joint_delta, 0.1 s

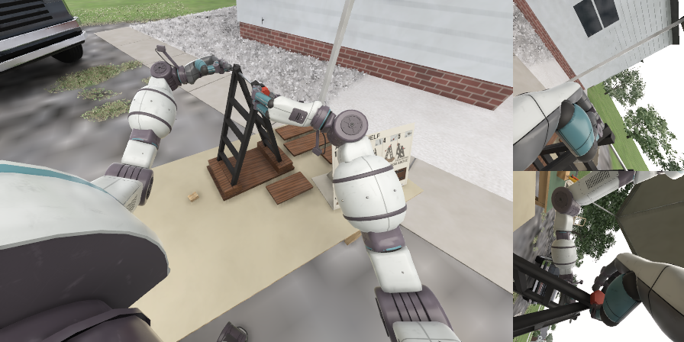R joints 57 5 -41 100 104 -45 -127, 623 318 1185, 49 87 -2, -81 46 35, 27, tips 21 33 152, 34 79 154, 9 82 154. L joints 44 42 19 72 117 -78 26, 718 542 1185, 5 -99 10, -100 -5 4, 0, tips 30 -54 100, 26 -60 154, 8 -54 93. Torso joints 507. Base. Head 34 50. Camera 162 43 1472, 53 35 -77, 55 -83 0

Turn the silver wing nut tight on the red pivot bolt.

R500502500505497503504485t498516495i499494498m500492497 L498498500499499499497500t500500500i499498500m501500501 B500500500
